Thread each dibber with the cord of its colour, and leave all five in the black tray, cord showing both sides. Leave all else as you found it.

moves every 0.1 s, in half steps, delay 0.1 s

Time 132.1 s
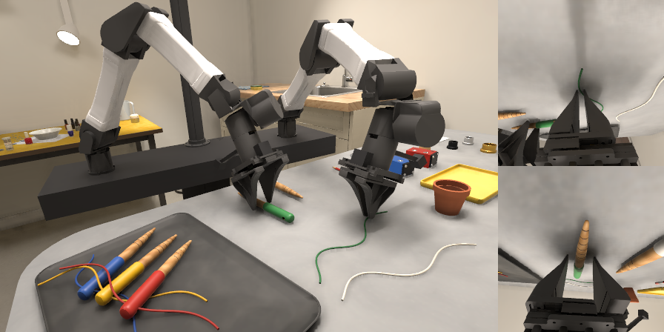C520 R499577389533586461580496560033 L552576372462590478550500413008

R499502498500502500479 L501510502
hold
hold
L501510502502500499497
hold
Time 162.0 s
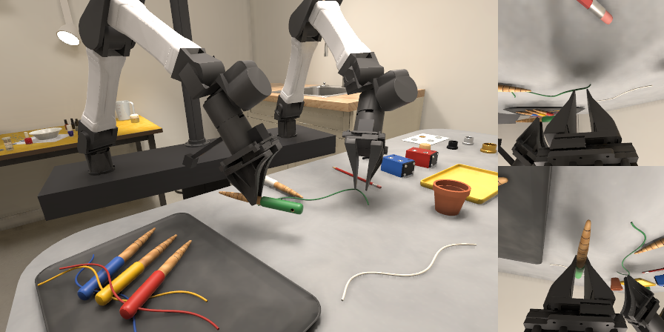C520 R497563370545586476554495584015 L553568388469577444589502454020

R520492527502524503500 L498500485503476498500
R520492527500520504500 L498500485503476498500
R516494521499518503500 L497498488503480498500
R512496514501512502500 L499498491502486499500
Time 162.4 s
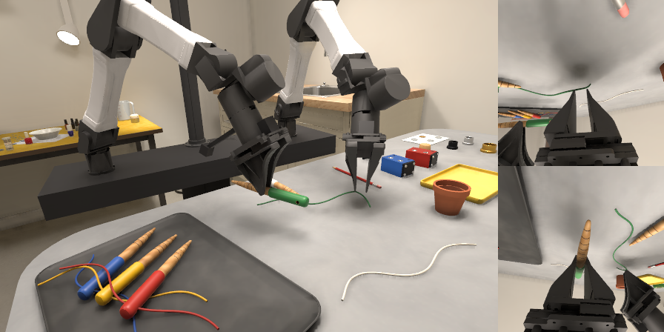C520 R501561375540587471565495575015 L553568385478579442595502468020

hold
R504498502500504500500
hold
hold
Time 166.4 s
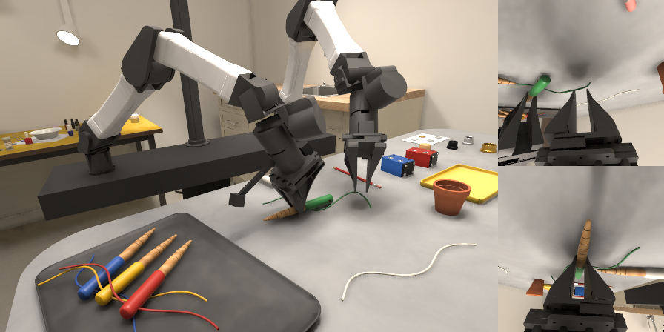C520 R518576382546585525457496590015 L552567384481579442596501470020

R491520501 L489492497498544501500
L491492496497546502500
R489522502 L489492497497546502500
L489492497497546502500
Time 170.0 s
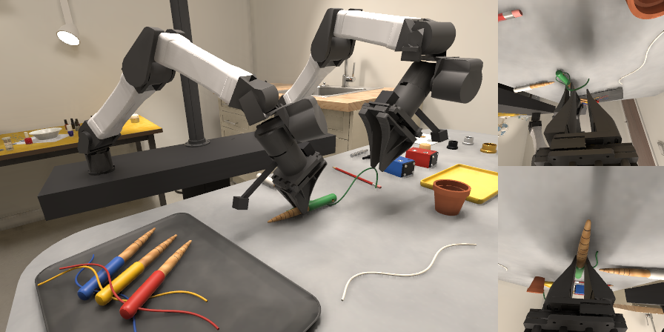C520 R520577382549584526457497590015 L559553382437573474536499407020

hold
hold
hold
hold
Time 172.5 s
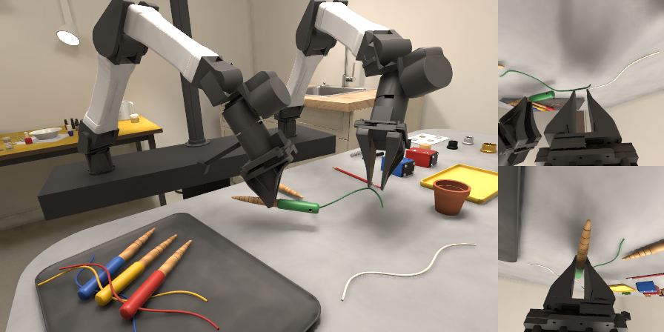C520 R503567373546587483541495591015 L552558368463578449583502444020

R480500481499542498500 L497544495
R483506482499538498500 L498546497
R488520486499528498500 L500540500
R492532491497518499500 L503528501
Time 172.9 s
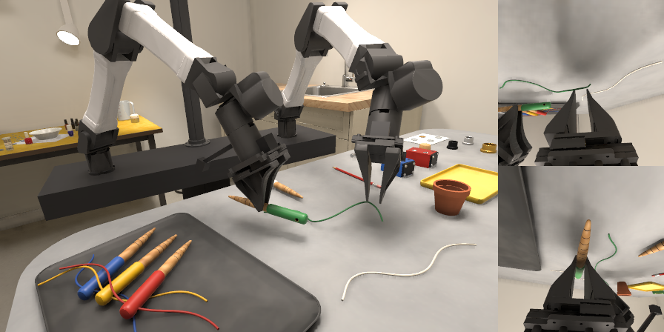C520 R499568370540587472564495577015 L552565366467578447586501449020

R497538495 L503518501
R500536496
R501528497
R501520497500502500500
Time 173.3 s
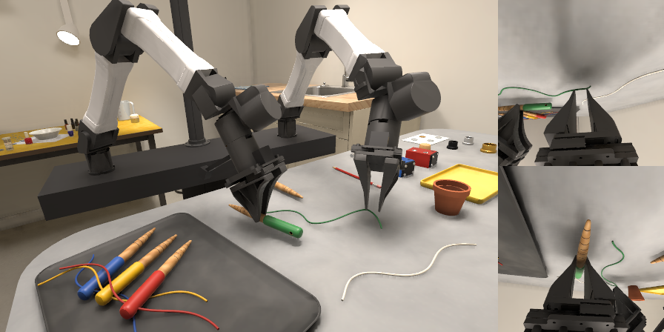C520 R498574369538587469569496572015 L552569367467578447586501449020

hold
hold
hold
R501502497499502498519
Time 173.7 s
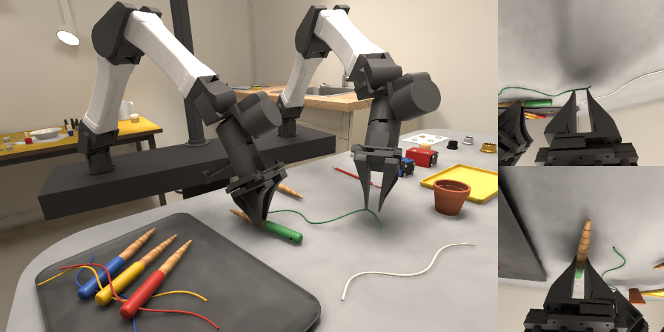C520 R498576369538587469569496572015 L552569367467578447586501449020

hold
hold
R502502499500502500500
hold
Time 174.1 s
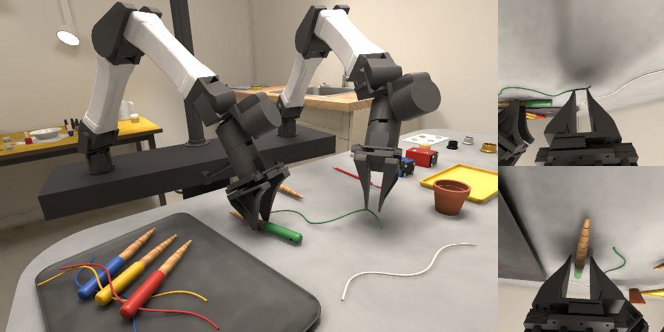C520 R498576369538587468569496572034 L552569367467578447586501449020

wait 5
R499492498
R501482497
R503464501
R508450507500500500497
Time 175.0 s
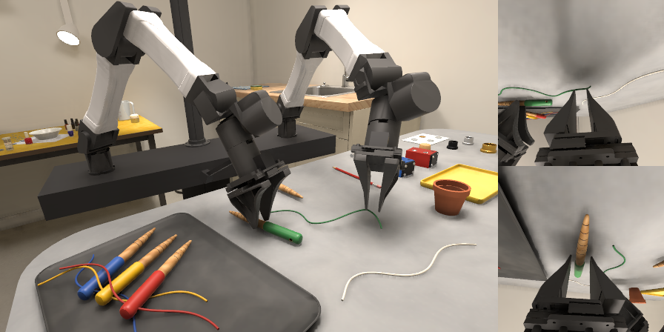C520 R498575369538587469569496572034 L552569367467578447586501449020

R524452521500496500500
R542466541501490502495
R558480561502486503500
R565494569502486503500
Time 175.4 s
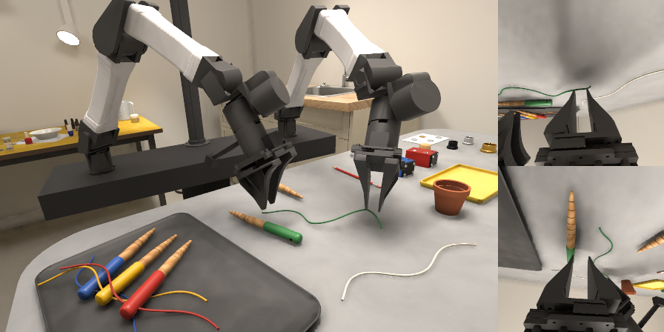C520 R504567374540587471566495575026 L552569367467578447586501449020

R555502559502488503500
R540504542502492503500
R523504524
hold
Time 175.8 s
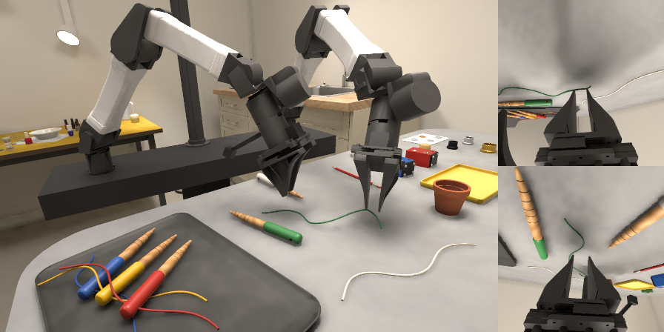C520 R514567384540588475560495580026 L552569367467578447586501449020

R499502503499500503500
hold
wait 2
R501512495
R507522492
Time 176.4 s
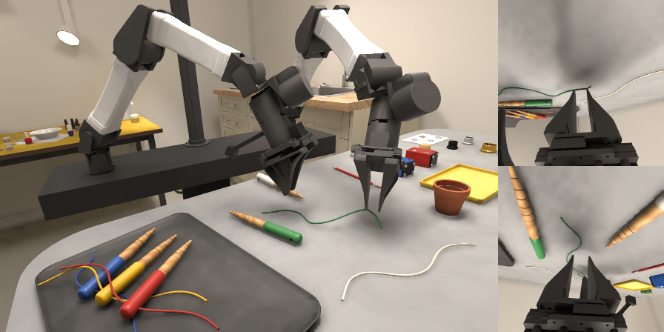C520 R514566384540588475560496580026 L552569367467578447586502449020

R512534489
R515538487
R510540490
R505536493
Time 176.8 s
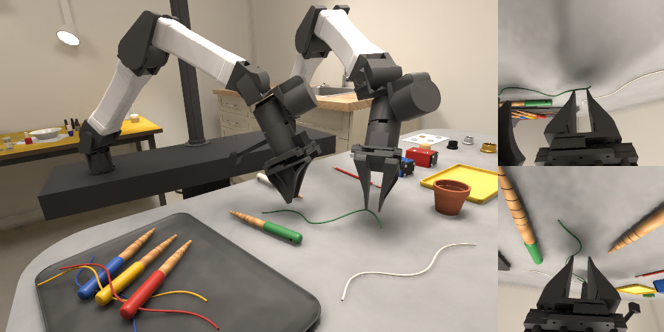C520 R516572383539589475560496580026 L552569367467578447586502449020

R502530496
R501524497498500501500
R501516497
hold
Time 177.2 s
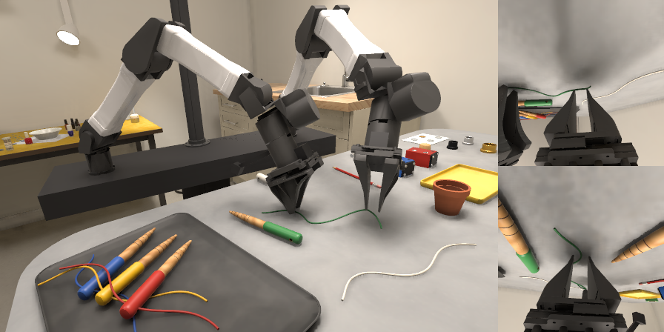C520 R517577382539588475560496580026 L552569367467578447586502449020

hold
hold
hold
R501510497498500501483
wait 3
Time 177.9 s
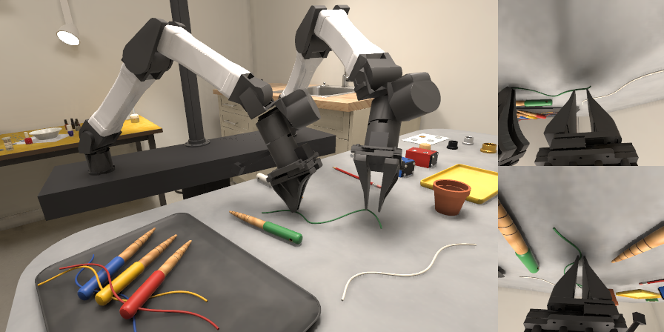C520 R517577382539588475560496580008 L552569367467578447586502449020

hold
hold
R499512498498500501497
hold
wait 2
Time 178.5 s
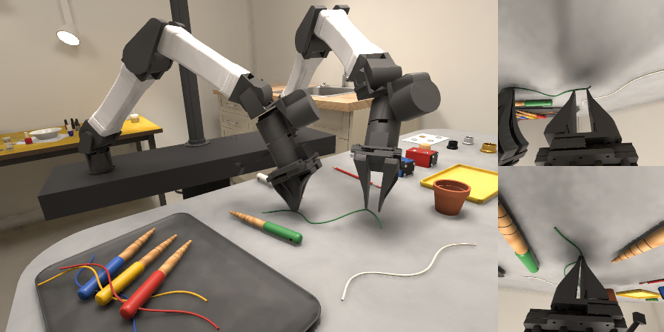C520 R517577383540588475560496580002 L552569367467578447586502449020

R498510497498500501497
hold
hold
hold
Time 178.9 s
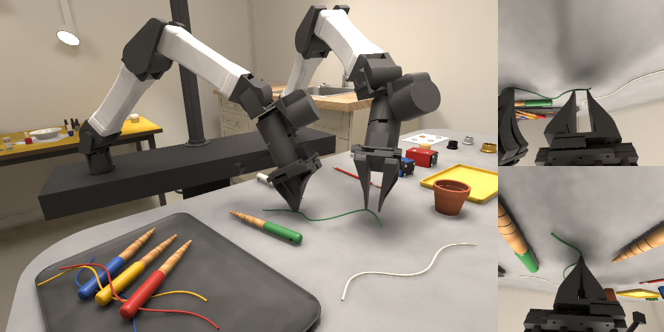C520 R517577382540588474560496580000 L552569367467578447586502449020

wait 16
L500502500
R496508498 L500502504500504500500
R496504498 L503500512498512501500
R497498499499496503500 L501498525497526502500
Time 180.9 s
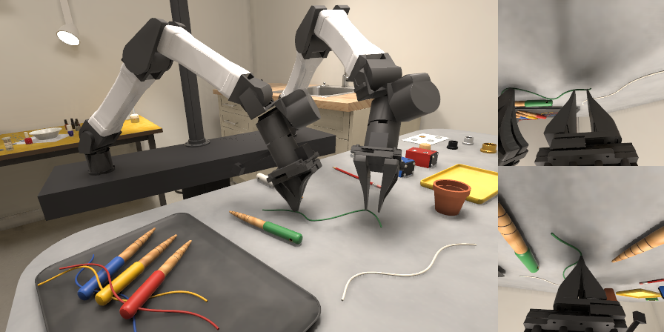C520 R517577382540588474560496580000 L552569367467578447586502449020

R497492499498490501500 L500494537495536503500
R501492497499480498500 L502492543495542503500
R505490497500472496500 L501492546495544503500
R510490494499464494500 L501490546495544503500
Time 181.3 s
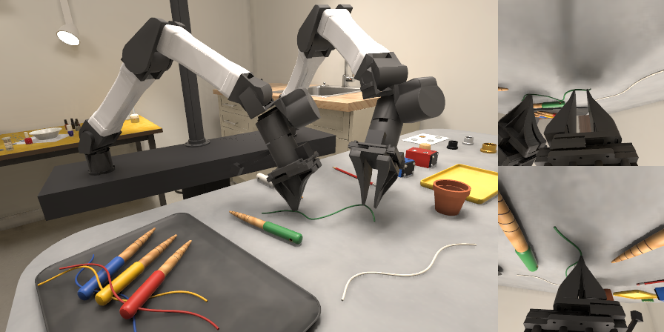C520 R517576382541588476555496583000 L552569373456577453574501433020

R512490493498460492500 L503488545492544502500
R512492493498460492500 L503488542493542504500
R513492495498462492500 L507488540493538504500
R511492496499470494500 L512488532495530503500
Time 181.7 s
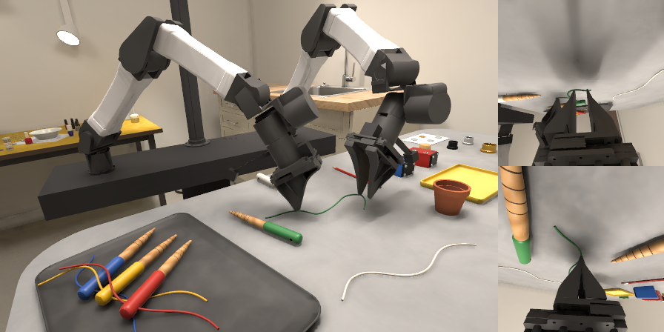C520 R518575381548587486535495594000 L553567381444575465553499415020

R510492497498480497500 L518486524498520504500
R506496499499488498500 L526484517
R502502499 L529484514498506504500
L530484513
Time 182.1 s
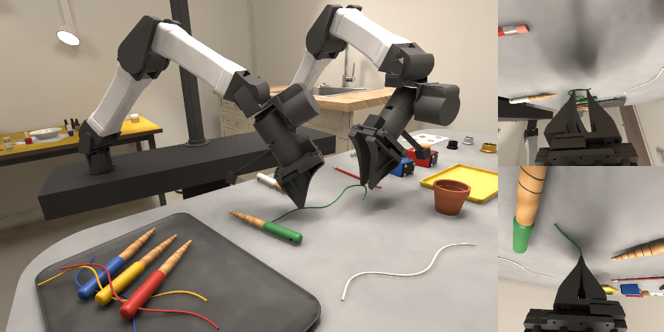C520 R520574381552585493521496598000 L557565386439574472540498408020

L529484511
L530484508499504503500
L530484508
L533484509498504501500
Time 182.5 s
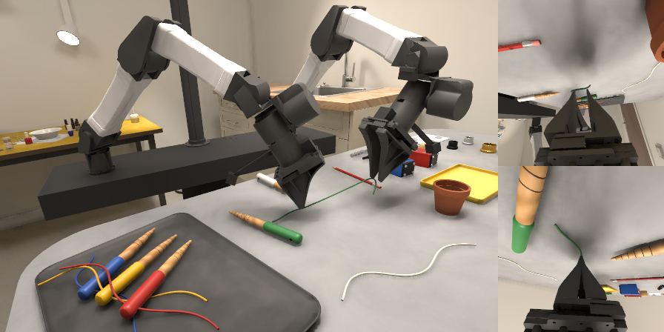C520 R520574381552585493520496598000 L562562388437573472539498408020

L535486508497502499500
L532492507
L530496508499502494500
hold
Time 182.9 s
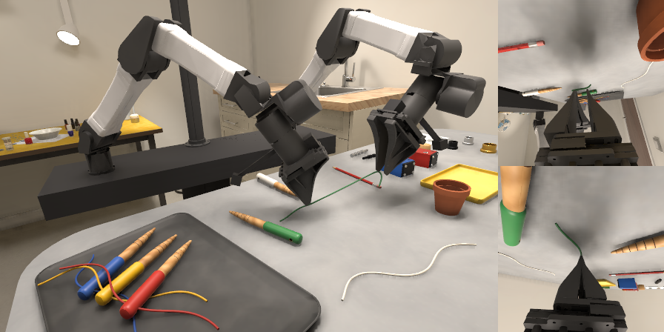C520 R523572381557582494518495598000 L566558389434570472538499407020

hold
hold
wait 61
L514500504
L508490507500498493500
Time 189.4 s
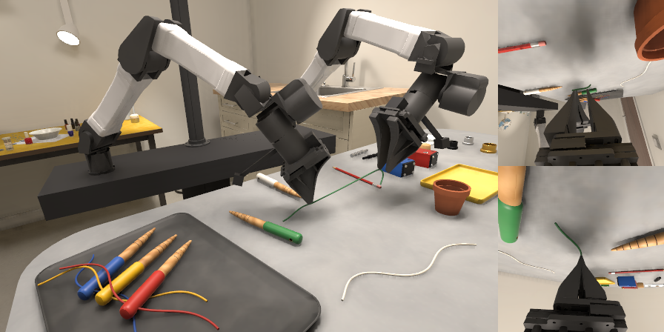C520 R524572381558581494518494598000 L567558390433569472538498407020

L499472510499494494500
L490460510499490494500
L483450510499488494500
L479448512500488496500
